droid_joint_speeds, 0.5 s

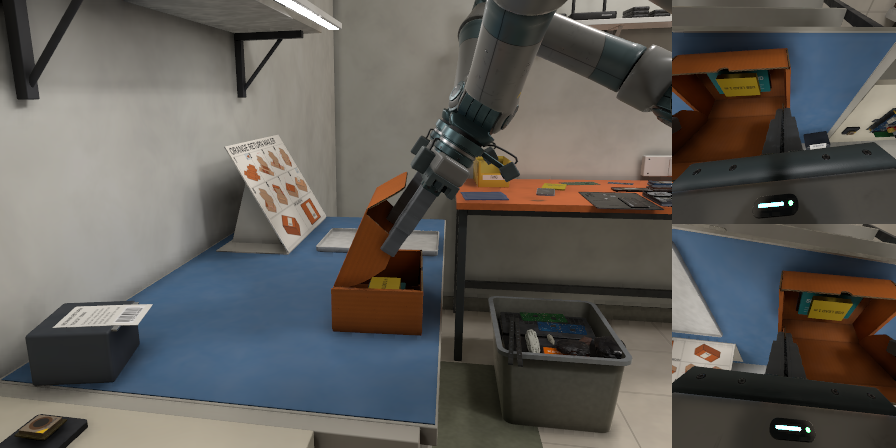R joints 121 19 -128 119 -114 58 109, 638 -80 146, 54 0 -84, 3 100 2, 2. L joints 120 25 -128 122 -115 62 112, 629 126 145, 54 4 -84, -12 99 -3, 2. Torso joints 646. Base. Camera 562 947 374, 18 -96 -23, -98 -18 -2

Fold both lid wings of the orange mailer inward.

[-0.37, -0.04, -0.04, 0.30, -0.90, 0.69, 0.55, 1.00, -0.44, -0.03, 0.02, 0.28, -0.86, 0.73, 0.46, 1.00, 0.002, 0.000, 0.000, 0.000]
